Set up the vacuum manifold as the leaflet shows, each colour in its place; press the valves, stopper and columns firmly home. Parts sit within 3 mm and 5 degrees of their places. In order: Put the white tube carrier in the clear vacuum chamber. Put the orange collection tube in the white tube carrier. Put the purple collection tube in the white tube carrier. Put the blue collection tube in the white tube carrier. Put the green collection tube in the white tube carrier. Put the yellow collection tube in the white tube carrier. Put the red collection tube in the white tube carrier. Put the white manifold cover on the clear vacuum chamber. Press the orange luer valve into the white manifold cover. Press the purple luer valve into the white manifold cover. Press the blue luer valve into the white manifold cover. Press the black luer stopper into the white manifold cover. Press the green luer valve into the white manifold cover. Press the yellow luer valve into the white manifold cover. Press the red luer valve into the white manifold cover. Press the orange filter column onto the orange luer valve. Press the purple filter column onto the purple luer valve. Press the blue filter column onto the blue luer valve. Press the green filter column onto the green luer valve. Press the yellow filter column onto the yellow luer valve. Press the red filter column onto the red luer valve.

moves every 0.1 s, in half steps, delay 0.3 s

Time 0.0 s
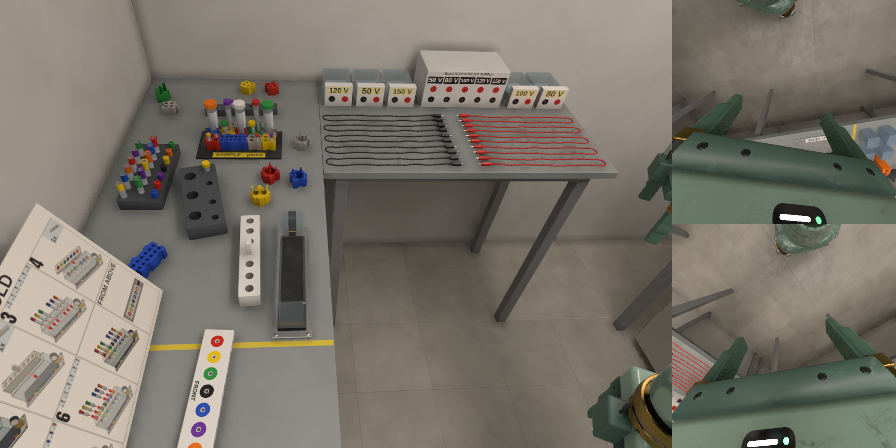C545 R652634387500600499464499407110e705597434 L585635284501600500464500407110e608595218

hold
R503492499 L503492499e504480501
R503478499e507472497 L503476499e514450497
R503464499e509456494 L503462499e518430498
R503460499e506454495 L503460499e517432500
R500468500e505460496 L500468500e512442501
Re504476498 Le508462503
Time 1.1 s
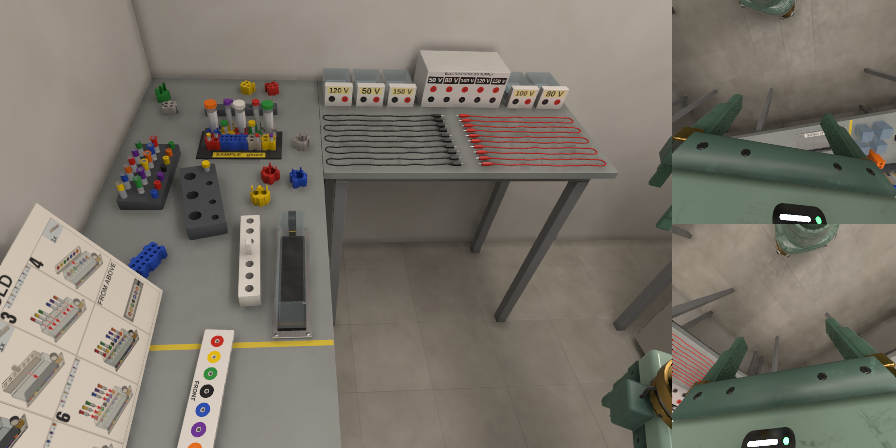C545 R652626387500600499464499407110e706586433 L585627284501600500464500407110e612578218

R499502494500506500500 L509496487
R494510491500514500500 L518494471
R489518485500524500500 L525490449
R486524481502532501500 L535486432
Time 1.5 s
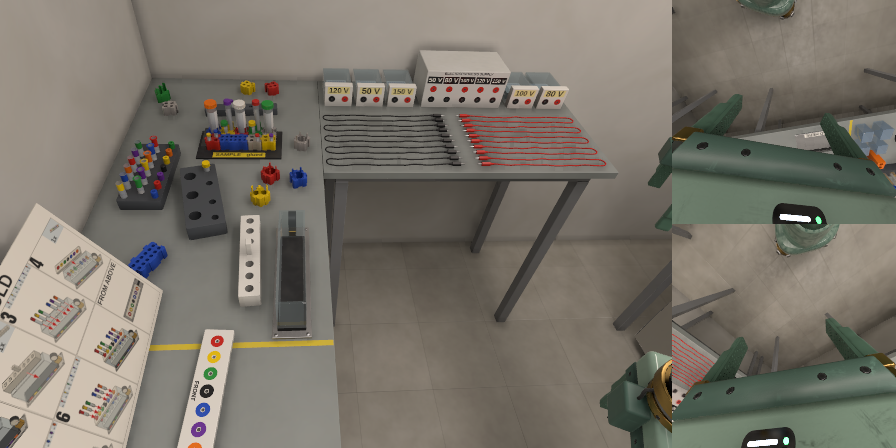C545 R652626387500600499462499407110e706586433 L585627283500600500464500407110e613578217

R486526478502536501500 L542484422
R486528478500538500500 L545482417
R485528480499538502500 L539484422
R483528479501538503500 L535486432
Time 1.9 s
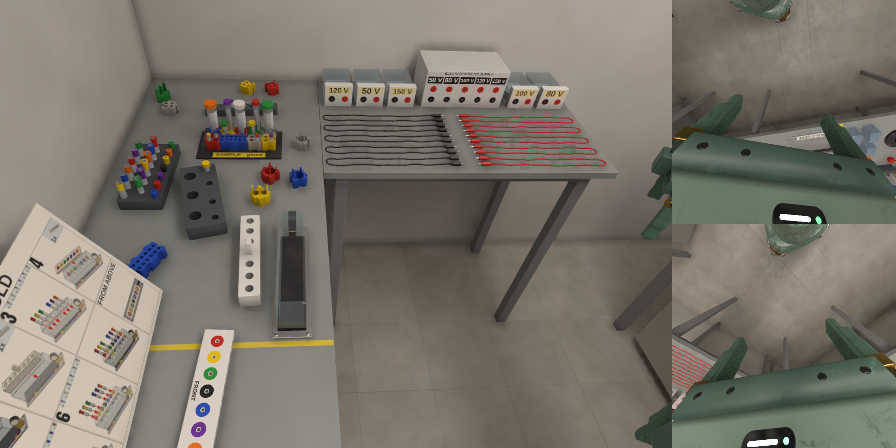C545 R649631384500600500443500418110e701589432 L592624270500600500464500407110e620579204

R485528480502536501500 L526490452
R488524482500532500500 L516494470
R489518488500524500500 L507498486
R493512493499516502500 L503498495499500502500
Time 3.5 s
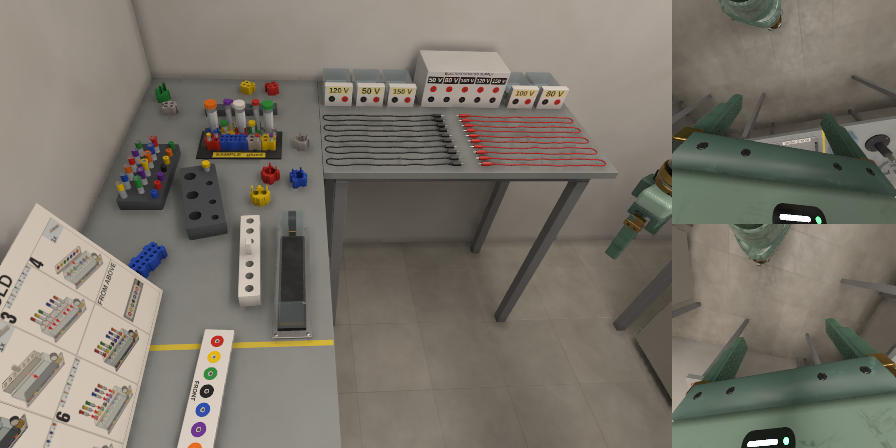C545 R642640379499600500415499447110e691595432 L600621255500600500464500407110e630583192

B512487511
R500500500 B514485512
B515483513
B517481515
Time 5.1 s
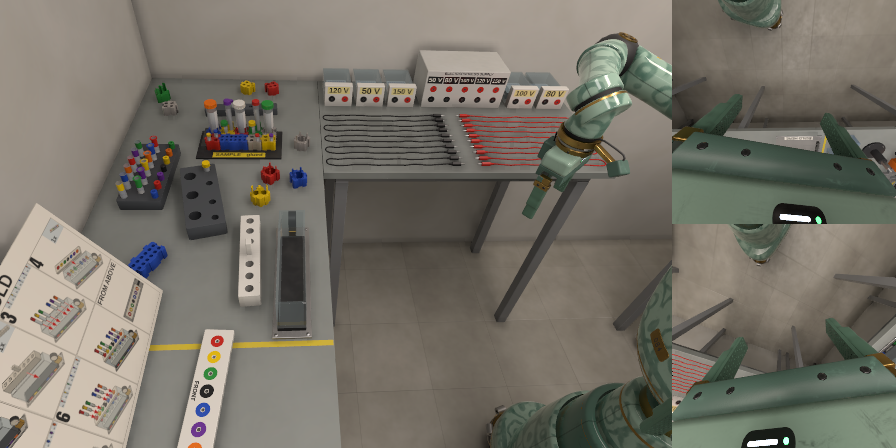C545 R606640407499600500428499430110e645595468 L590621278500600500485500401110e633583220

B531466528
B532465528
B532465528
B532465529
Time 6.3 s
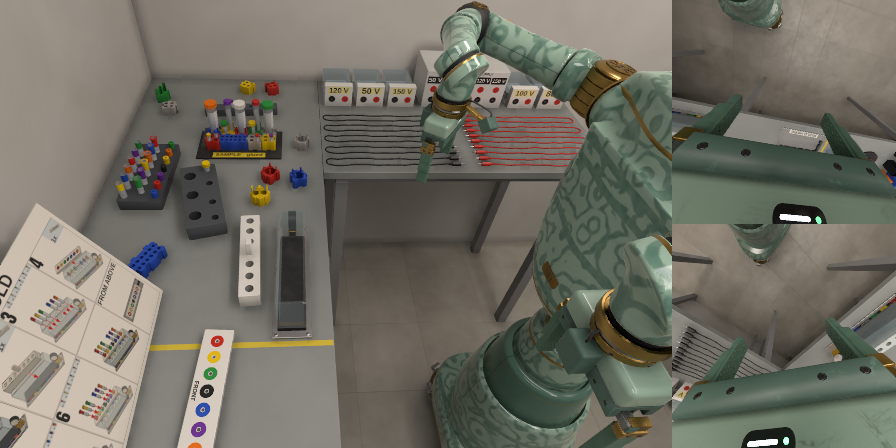C545 R556640430500600500447499415110e576595499 L573621301500600500509500400110e628583257

B533464530
B532465529
B532465528
B532465528
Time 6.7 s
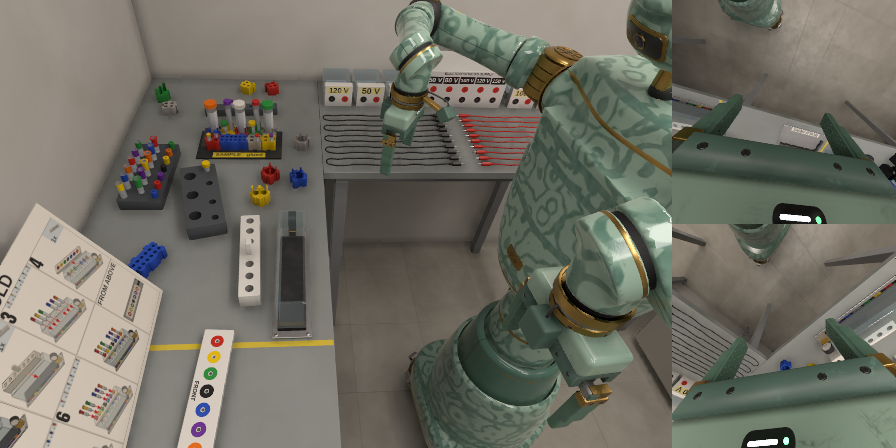C545 R537640434500600500455500411110e551595505 L565621307500600500518500402110e624583269

L500500500 B531467527
B531467527
B529468526
B528469526
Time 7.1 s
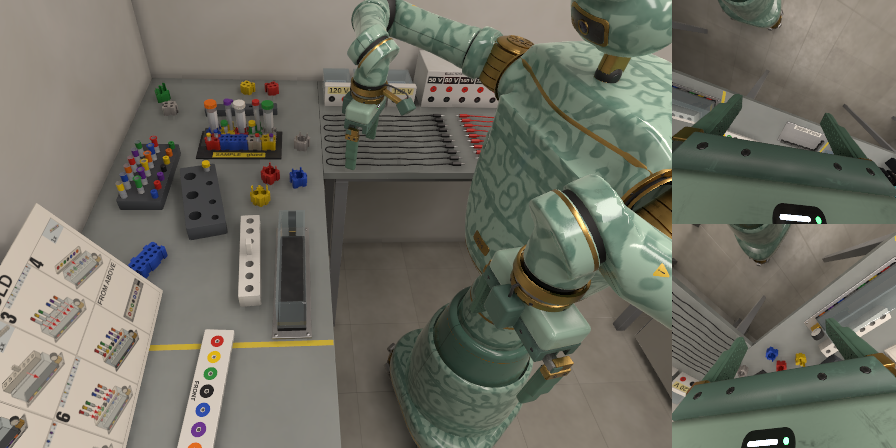C545 R519640438500600500463499407110e527595510 L557621314500600500526500403110e619583280

B528470525
B527470524
B526471523
B525473522
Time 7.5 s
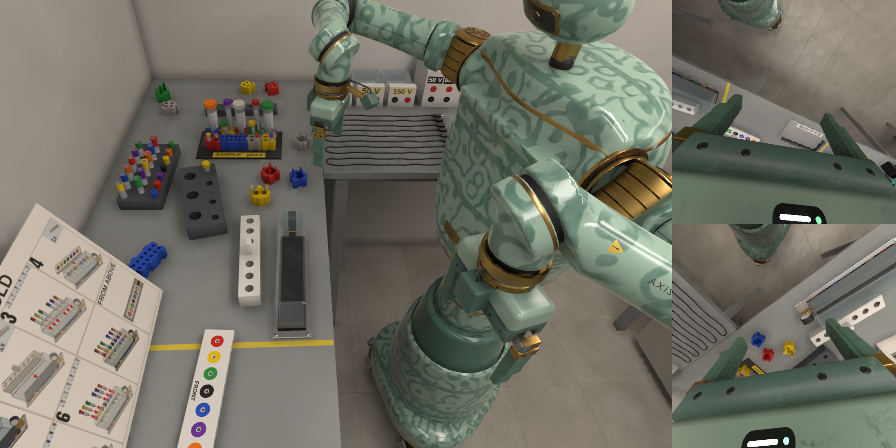C545 R502640440500600500470499405110e505595512 L550621319500600500533500406110e614583289

B523475521
B522476520
B521477519
B519478517
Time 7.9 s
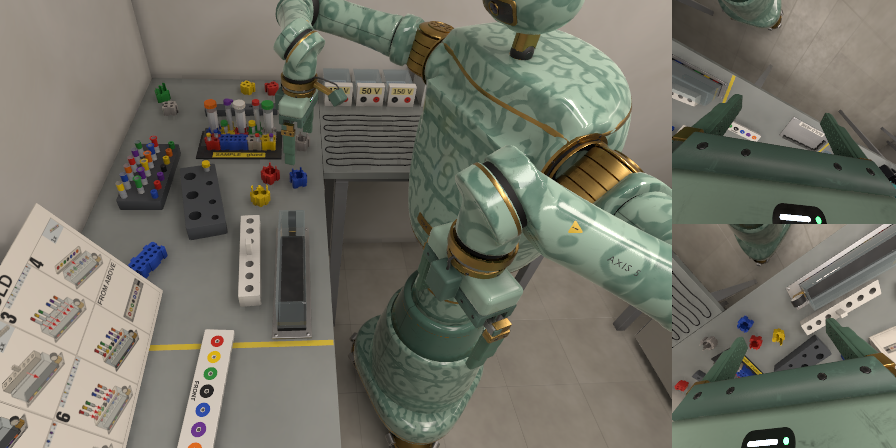C545 R487640440500600499476499403110e485595512 L543621323500600500540500408110e609583298

B518480516
B517482515
B515483514
B513485512
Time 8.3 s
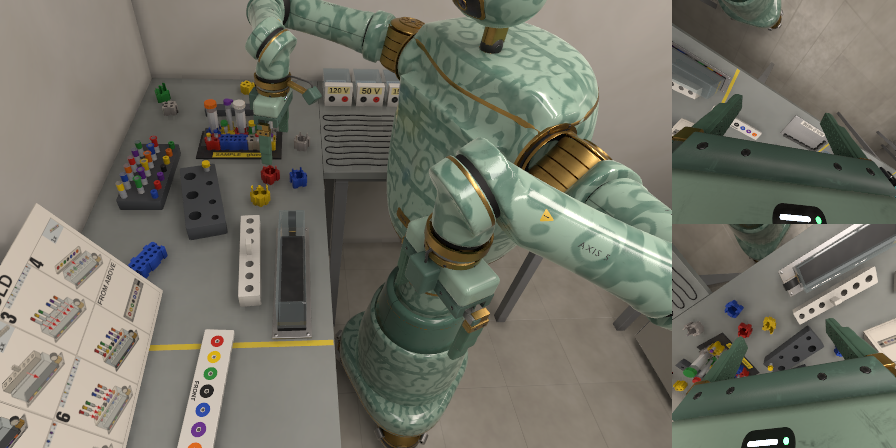C545 R476640440500600499482499402110e470595511 L537621325500600500544500410110e605583304

B512486511
B511488510
B509490508
B507492506
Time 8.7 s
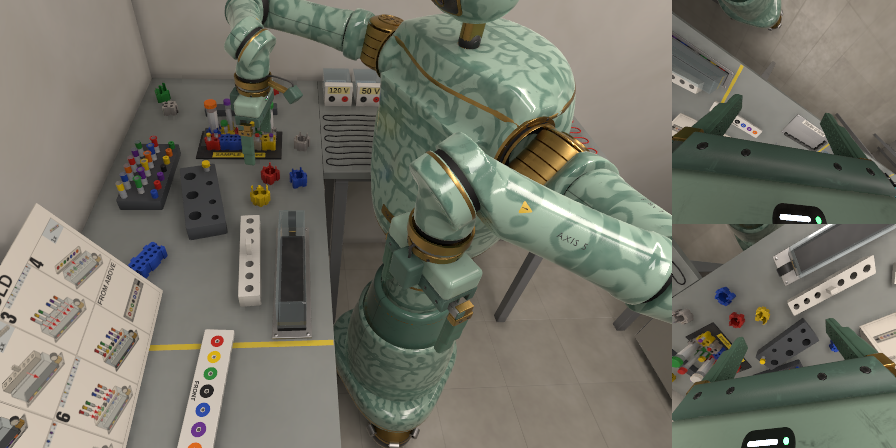C545 R468640439500600499485499401110e459595510 L534621327500600500548500412110e601583308

B505494505
B504495504
hold
B501499501
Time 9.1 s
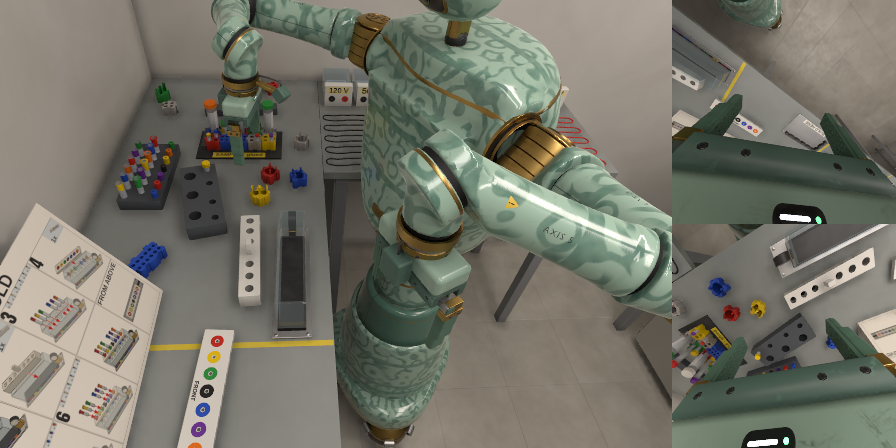C545 R463640438500600500487499401110e453595510 L531621328500600500550500413110e600583310

hold
hold
hold
R501504496500506500460
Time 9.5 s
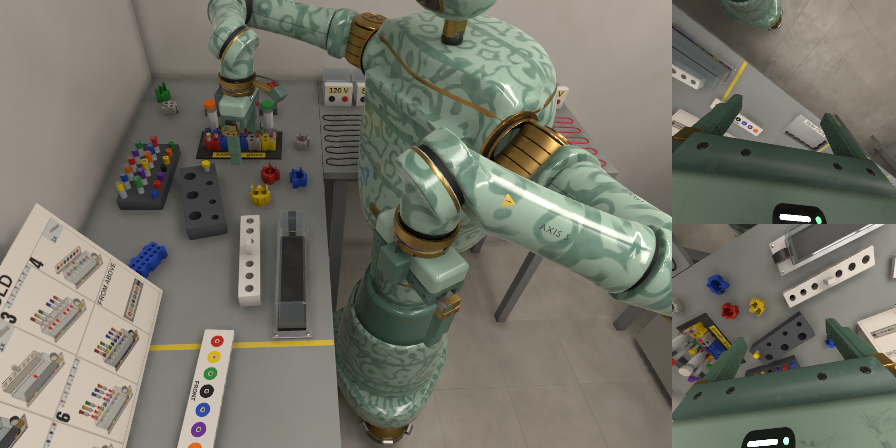C545 R462640438500600499488499401110e452595510 L531621328500600500550500413110e599583311

R501508488500514500460
R502514480500524500460
R501518474500530500463
R499522470500534500500
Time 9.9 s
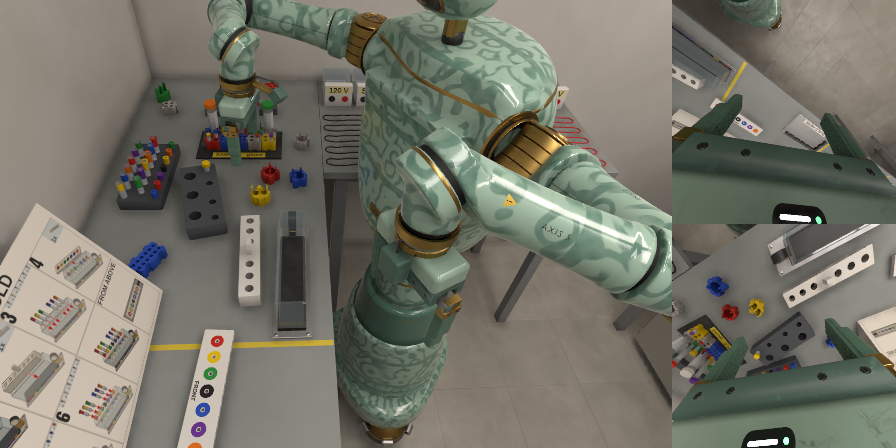C545 R462641437500600500483500401077e451595508 L531621328500600500550500413110e599583311

R500522468500538500500
R501522467499538502500
R501524467499538502500
R500524468498538499500
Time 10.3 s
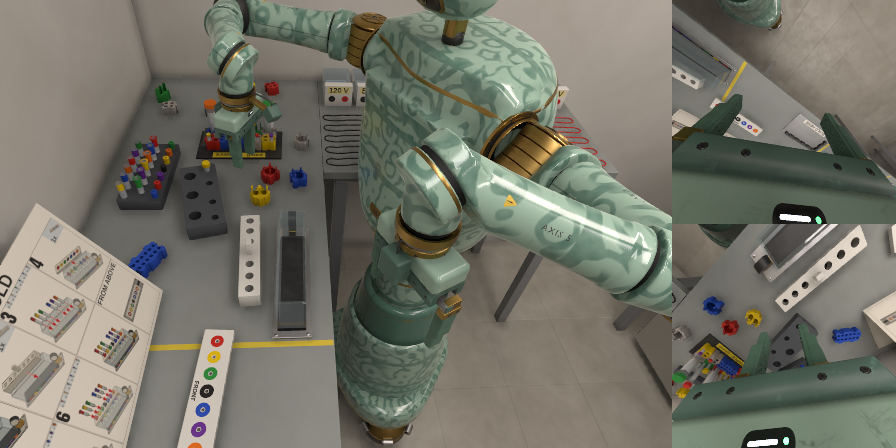C545 R462646431500600500459500409040e450599502 L531621328500600500550500413110e599583311

R500522468498538499500
R500522468499538502500
R501522467499538502500
R503524468500538500500
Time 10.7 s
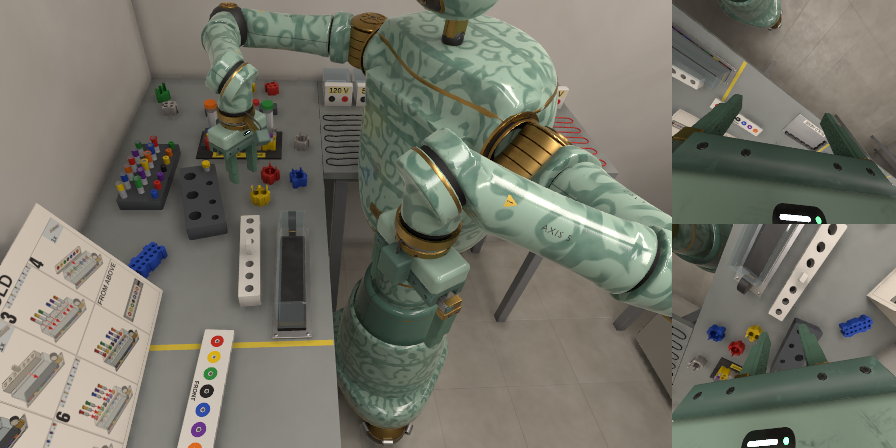C545 R463651424500600500435500424040e449603495 L531621328500600500550500413110e599583311

R500522468499538502500
R500522468499538502500
R500522468497538501500
R503524468498536499500
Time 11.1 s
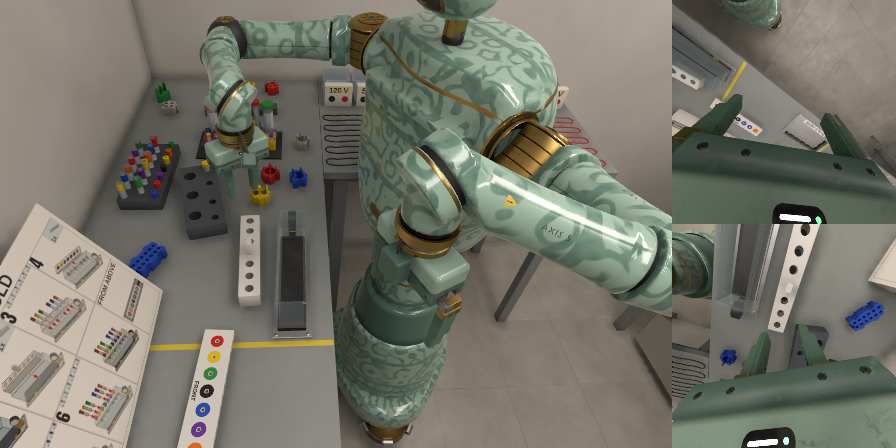C545 R463656417500600500416500446040e449608487 L531621328500600500550500413110e599583311

R502524470500536500500
R501528474499534502500e507532473
R500530478499528502500
R501532488500516500500
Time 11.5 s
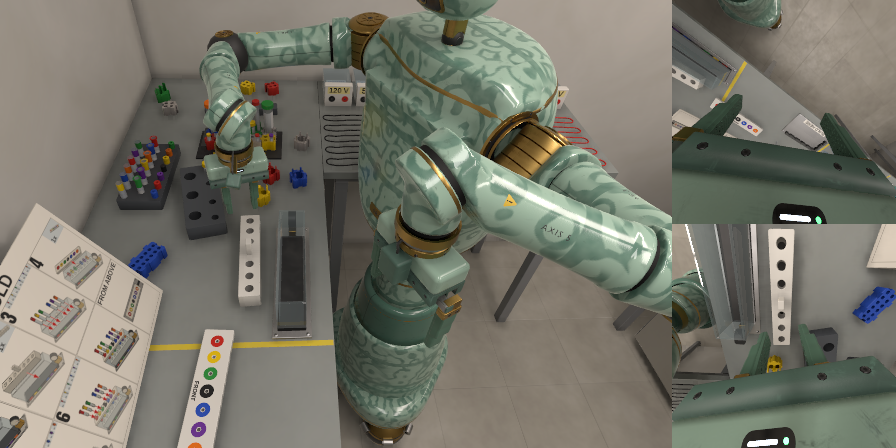C545 R463661410500600500404500471040e450612481 L531621328500600500550500413110e599583311

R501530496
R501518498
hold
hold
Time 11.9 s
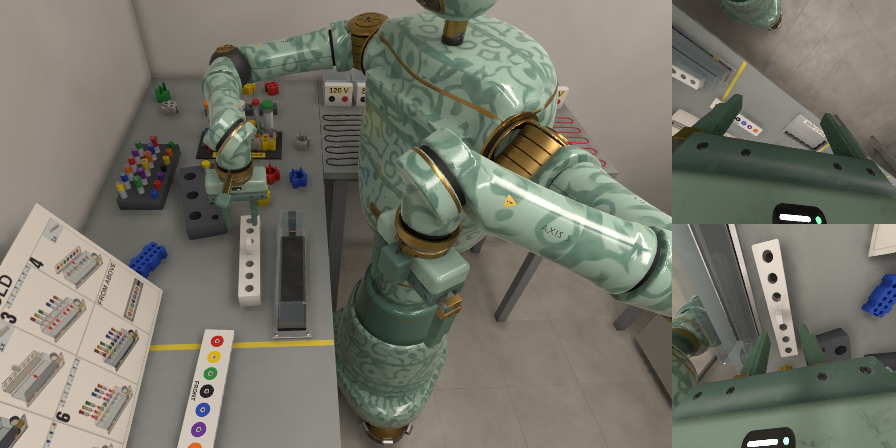C545 R463668406500600500401500484040e451618478 L531621328500600500550500413110e599583311

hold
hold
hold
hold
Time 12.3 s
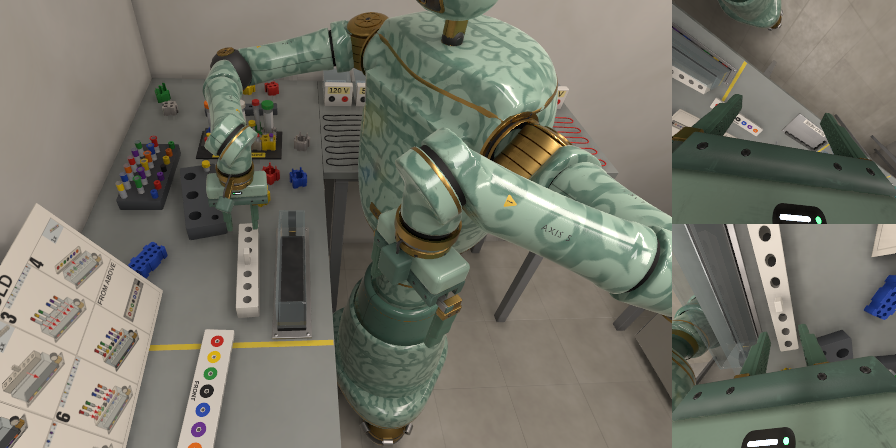C545 R463668406500600500401500484040e451619478 L531621328500600500550500413110e599583311

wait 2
R504506488500502500500
R505514472
R507526454500504500500
R508538447498506499500
R506548460
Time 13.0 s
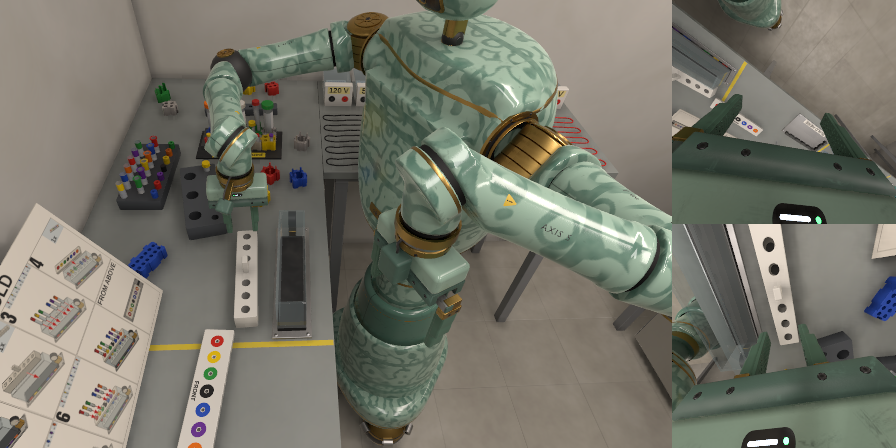C545 R463670403500600500401500485040e452619475 L531621328500600500550500413110e599583311

R505554479499502502500
R503546492
R501530498
R502516501
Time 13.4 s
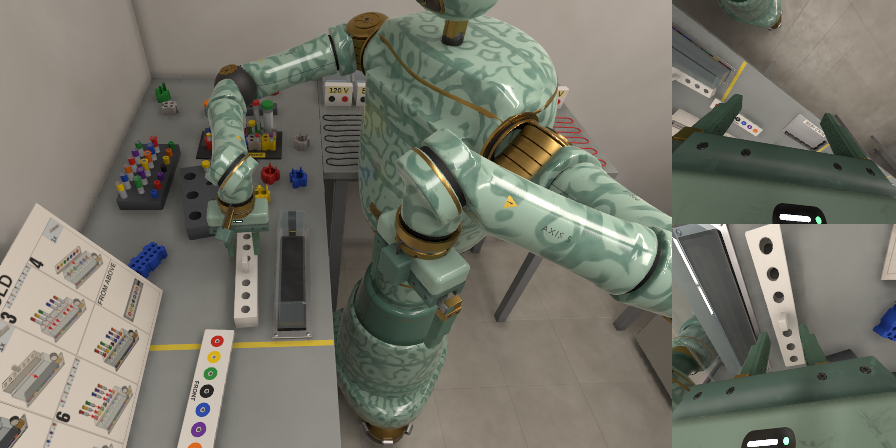C545 R465680395500600500401500488040e455625467 L531621328500600500550500413110e599583311

hold
hold
hold
R500498500500500500460
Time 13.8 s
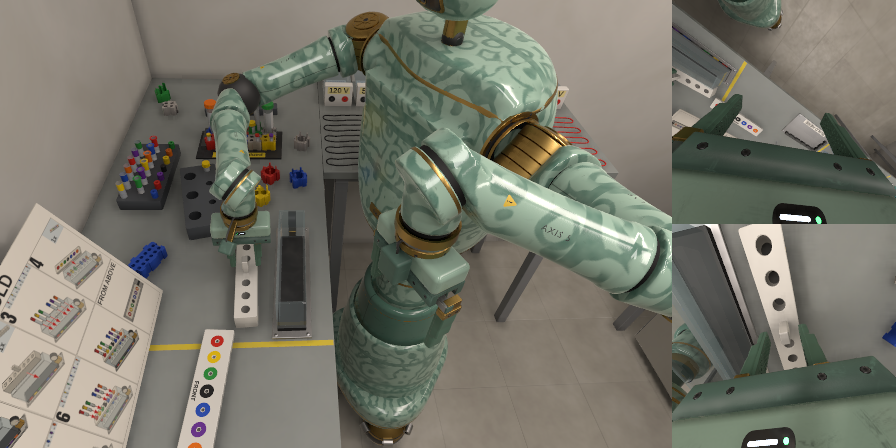C545 R465684395500600500401500488040e456627467 L531621328500600500550500413110e599583311

hold
hold
hold
hold
hold
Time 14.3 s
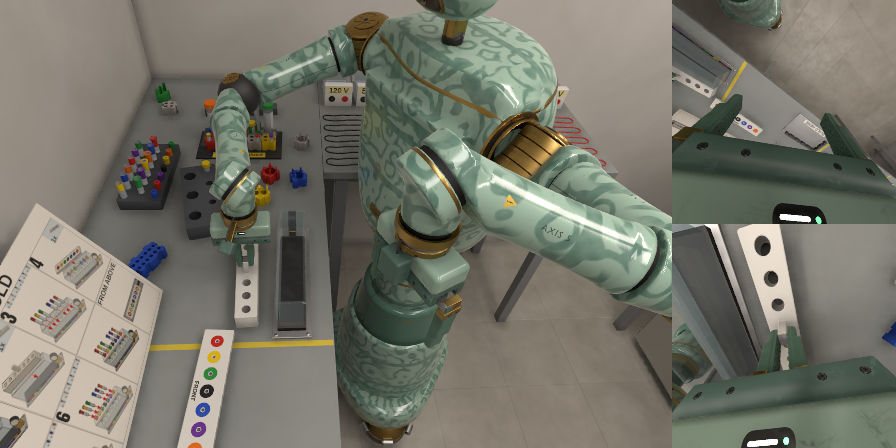C545 R465684395500600500401500488011e456627467 L531621328500600500550500413110e599583311

R499490502
R500474500
R500450500e494480501
R500426500
R500408500
R501396496
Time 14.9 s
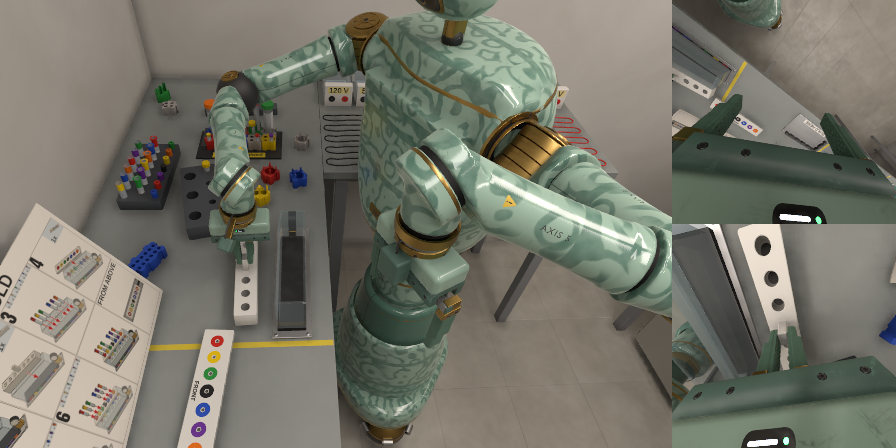C545 R465679395500600500401500488011e455625467 L531621328500600500550500413110e599583311

R502400480500502500500
R503416453
R505436433498502499500
R505454426
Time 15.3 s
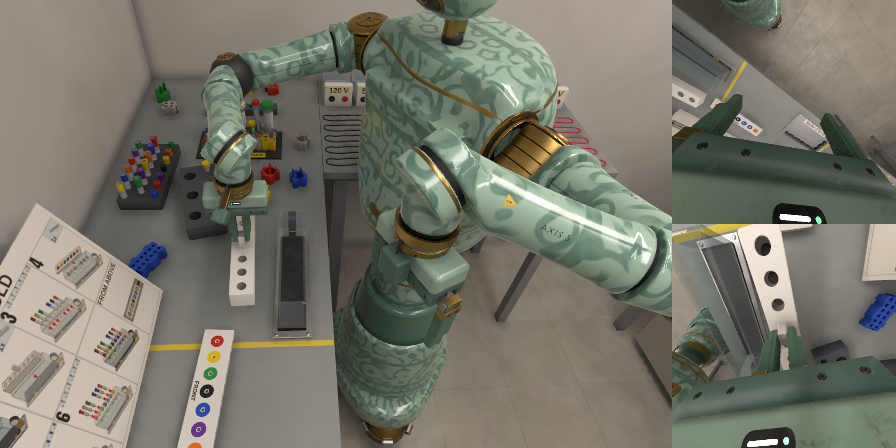C545 R465659393500600500401500488011e454612464 L531621328500600500550500413110e599583311

R504468435499502502500
R504480456499502502500
R502488477
R500494493
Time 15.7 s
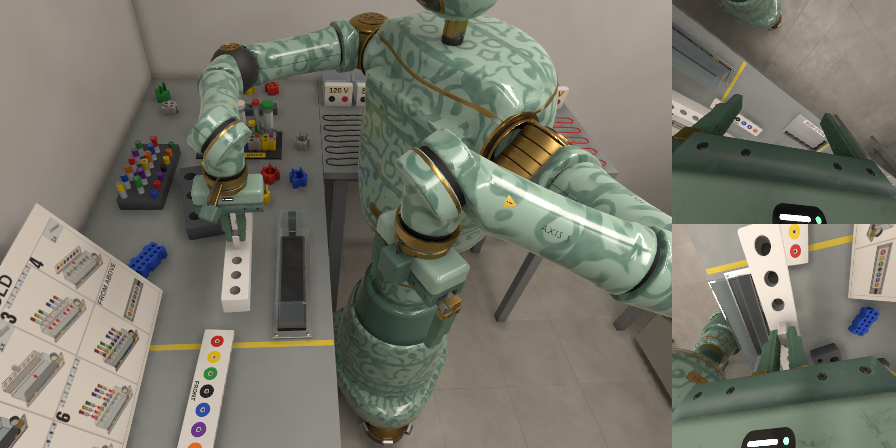C545 R466649379501600500401501490011e459604451 L531621328500600500550500413110e599583311

hold
hold
R502498501
hold
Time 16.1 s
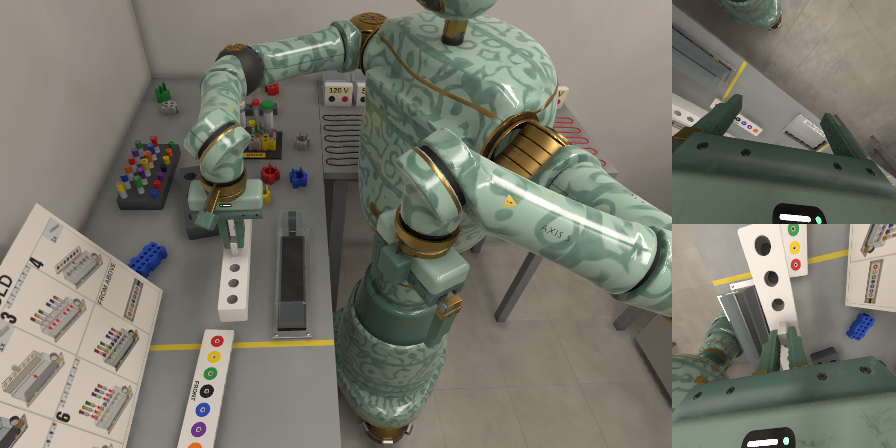C545 R466647376500600499400500490011e461603448 L531621328500600500550500413110e599583311

hold
R501498513500502500500
R503498524500504500500
R505498538500504500500
R506498543501504498500e482514534
R505498535501504498500e486514527
R504498522e491506520
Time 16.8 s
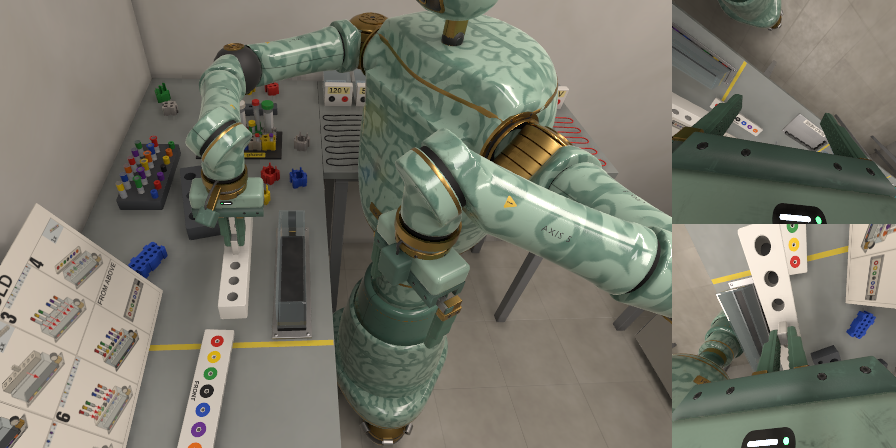C545 R466647379500600499400500492011e459604452 L531621328500600500550500413110e599583311

R504498512500502500500
R502498504
hold
hold
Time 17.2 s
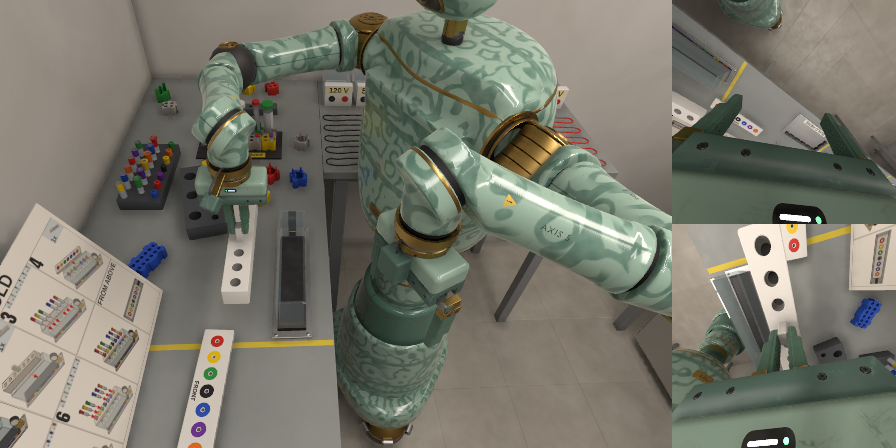C545 R467648385501600500400501494011e456606457 L531621328500600500550500413110e599583311

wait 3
R519500508
R539502515503500499500
R562506523506498499500
R578508527507498500500
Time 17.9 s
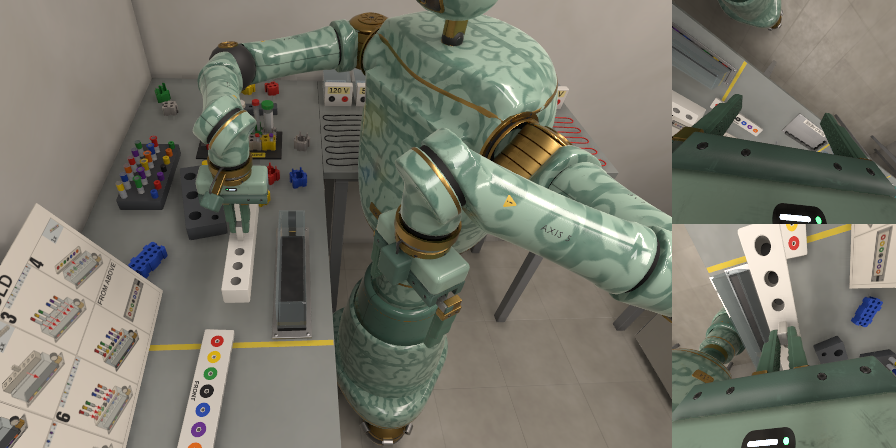C545 R467648386501600500400501495011e456606457 L531621328500600500550500413110e599583311

R584512529507500500500
R577514526506500499500
R552520519
R525524510503500499500
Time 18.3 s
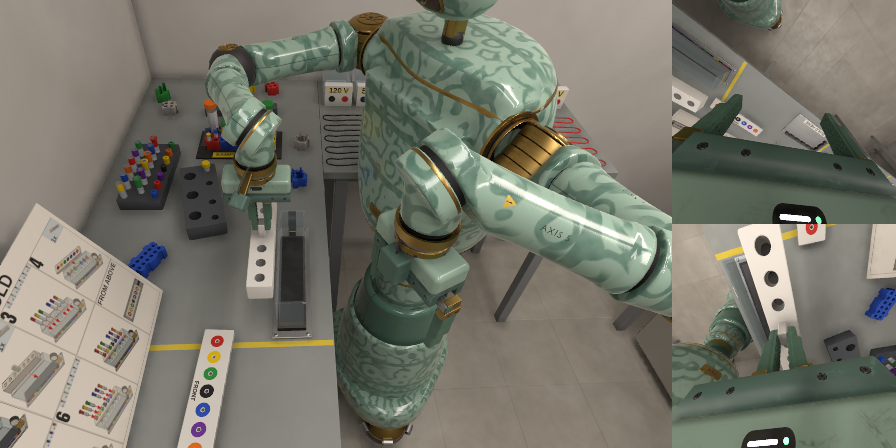C545 R481650391500600503400500494011e457608456 L531621328500600500550500413110e599583311

R508516503
hold
hold
hold
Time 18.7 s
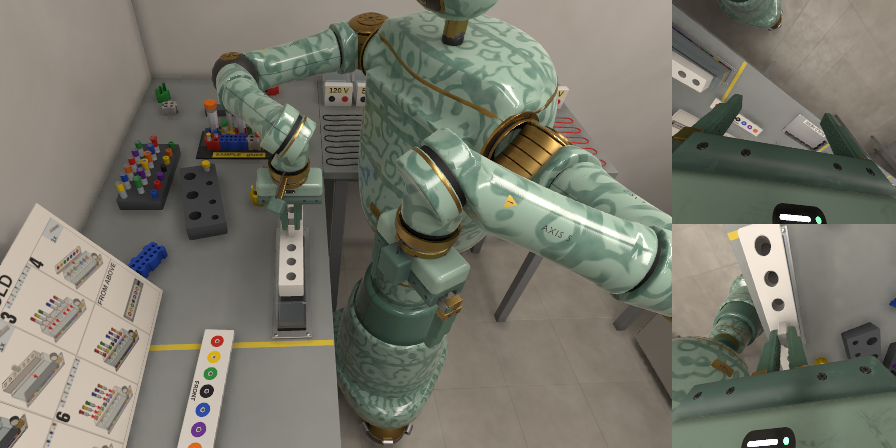C545 R490655394501600506400501494011e458611455 L531621328500600500550500413110e599583311

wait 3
R502498501
R502502501
R502506501500498500500
R500508500
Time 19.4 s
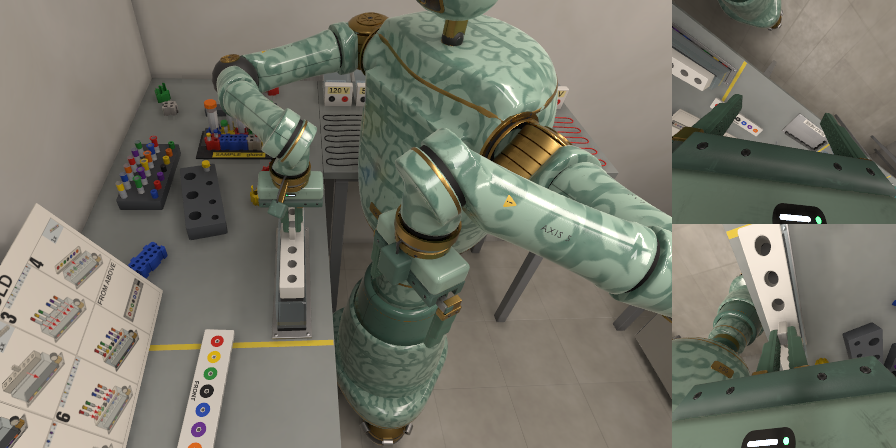C545 R490655394501600506400501494011e458611455 L531621328500600500550500413110e599583311

R500508500
R501510498
R502510497e505512493
R503508495
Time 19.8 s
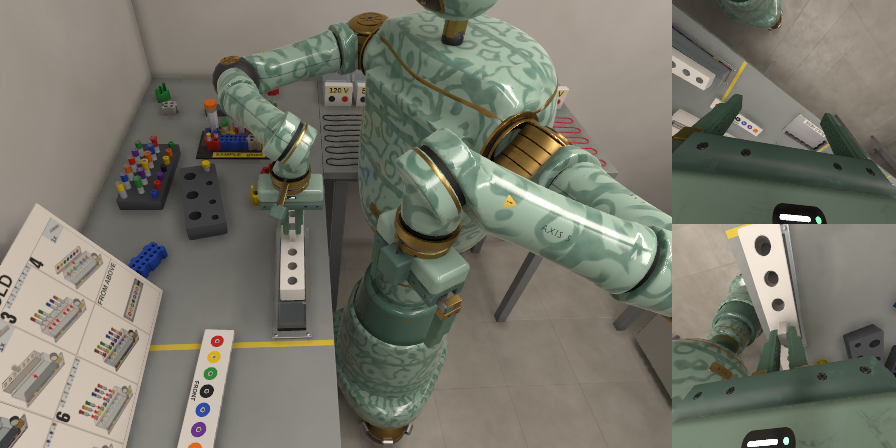C545 R490657394500600506400501494011e458613455 L531621328500600500550500413110e599583311

R504506498
R503508499
R504510501496500499500
R503510502494500498500
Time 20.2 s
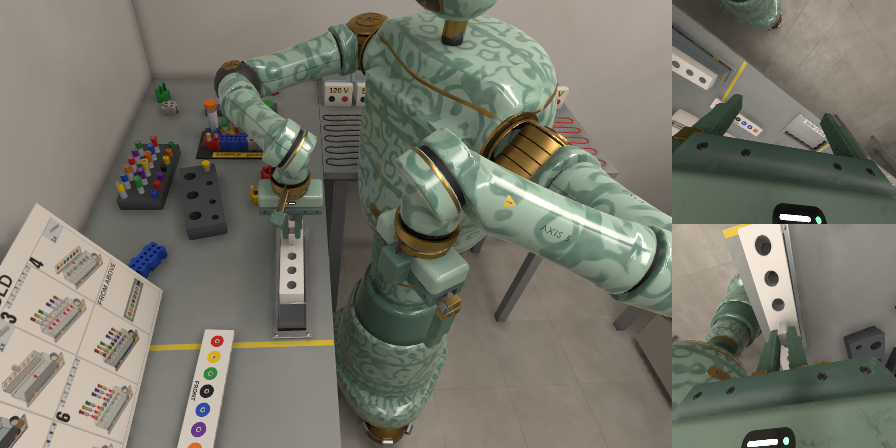C545 R490660393500600507400500493011e458615454 L531621328500600500550500413110e599584311

R503508502494500498500
R503506502494500498500
R503504502
R503502502
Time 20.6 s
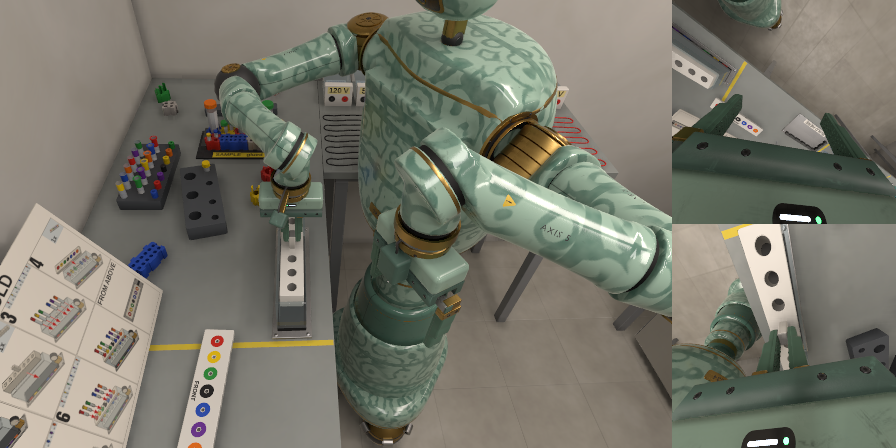C545 R490662394500600504400501494012e458617456 L531621328500600500550500413110e599584311

hold
hold
hold
R503512502498500499500
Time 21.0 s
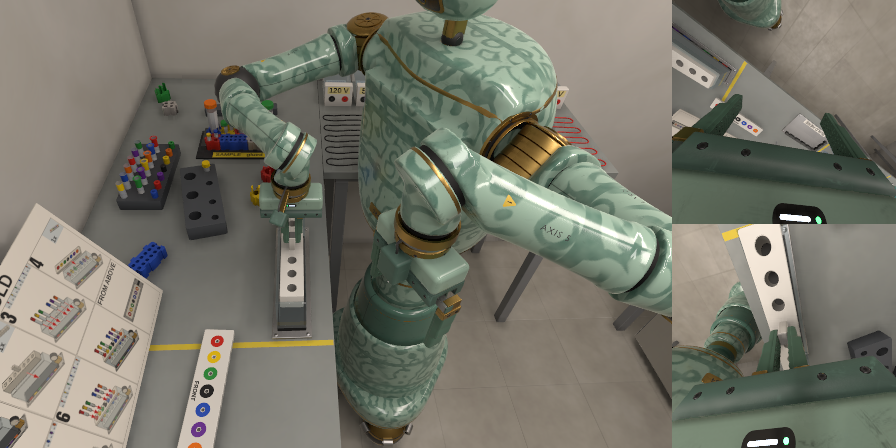C545 R490663394500600502400500494011e457618457 L531621328500600500550500413110e599583311

R503526502
R503538502498498499500
R504544501e500520510
R505548503498500499500e502520508
R505544503
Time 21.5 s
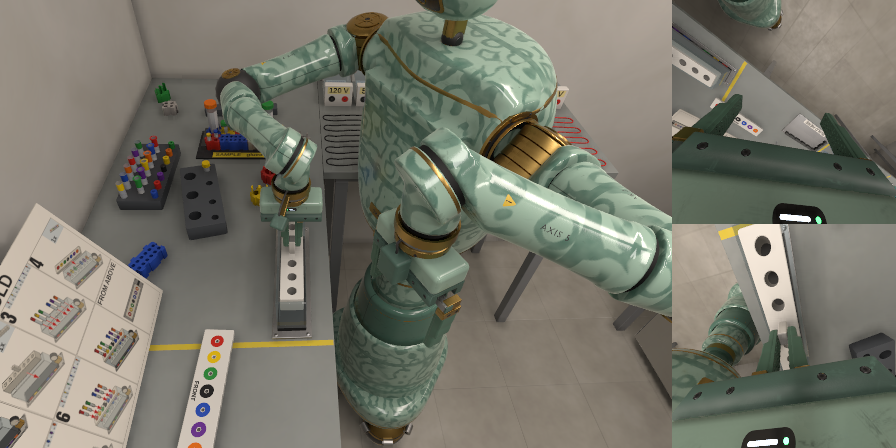C545 R490668394500600501400500493012e458622458 L531621328500600500550500413110e599583311

R504534501
R504522501
R504516501
R506514502
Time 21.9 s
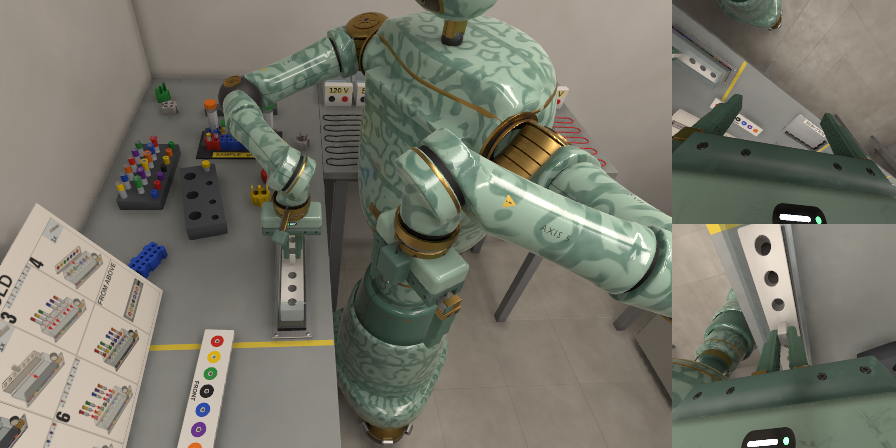C545 R490677394500600500400500494012e458626460 L531621328500600500550500413110e599584311

R506508502
hold
hold
R502498501500500500500
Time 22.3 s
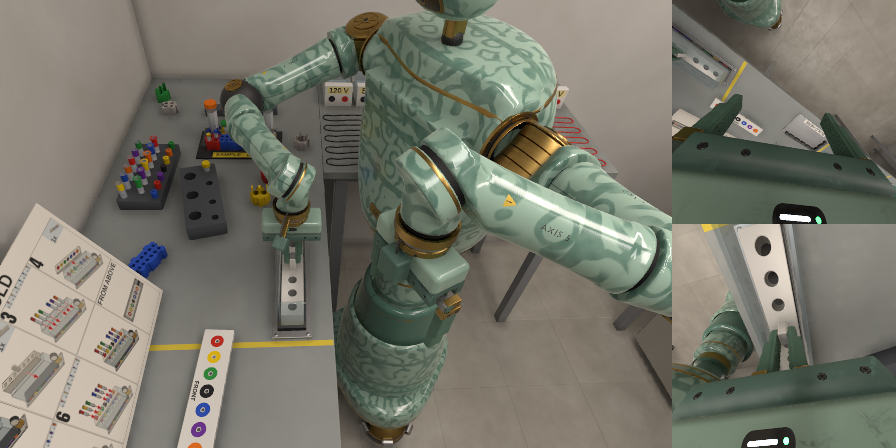C545 R490679394500600500400500494011e458627460 L531621328500600500550500413110e599583311

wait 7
R502498501500500500510
hold
hold
hold
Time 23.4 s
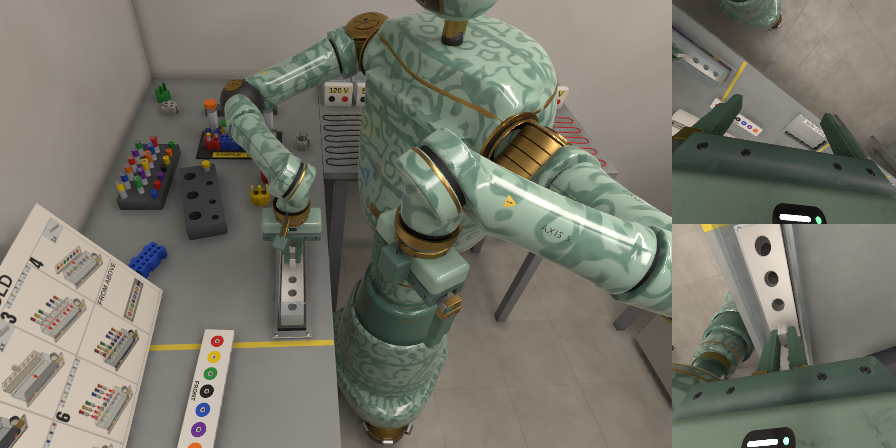C545 R490679394500600500400500494012e458627460 L531621328500600500550500413110e599584311

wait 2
R500498500
R502486501501500498500
R503468502
R499442504
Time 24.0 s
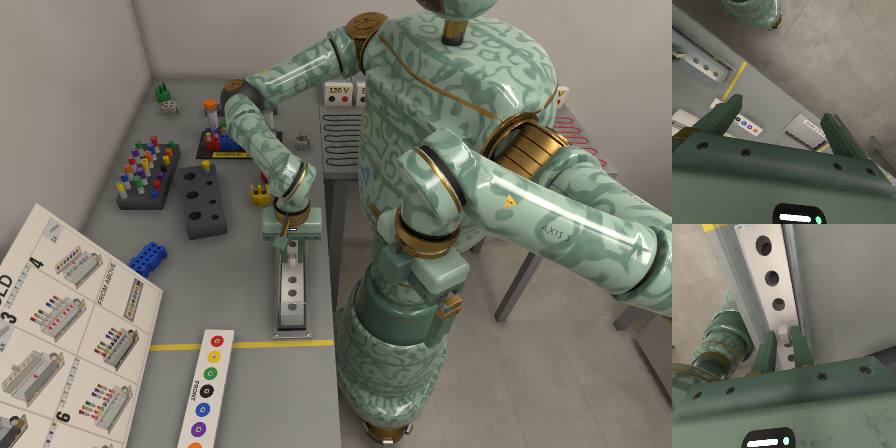C545 R490679394500600500400500494021e458627460 L531621328500600500550500413110e599584311

R489424509500496500500
R466430528503488499500
R442452545504478501500
R423476559506472499500
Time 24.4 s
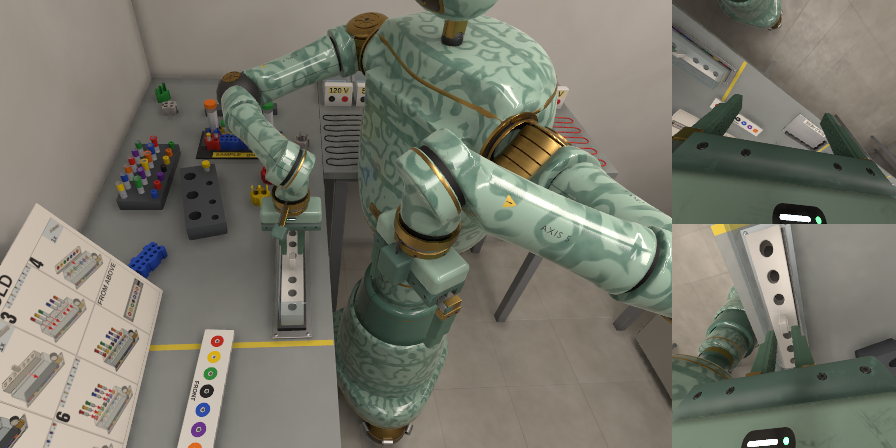C545 R489668395500600500400500493021e456620460 L531621328500600500550500413110e599584311

R415492563507470500500e479476573
R413498566506468502500e483480573
R414500565506468502500
R414500565506468502500
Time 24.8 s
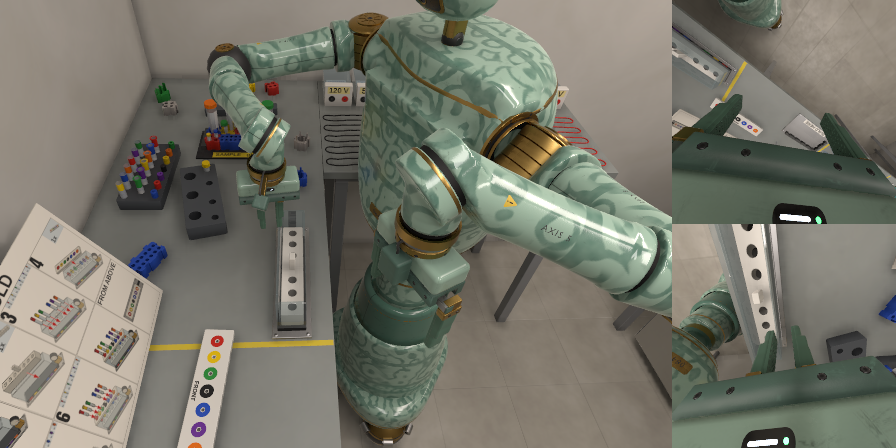C545 R474662406500600503403501474021e451611473 L531621328500600500550500413110e599584311

R411500565508470503500
R413500566507470505500
R413498566507468505500
R414498565505468503500
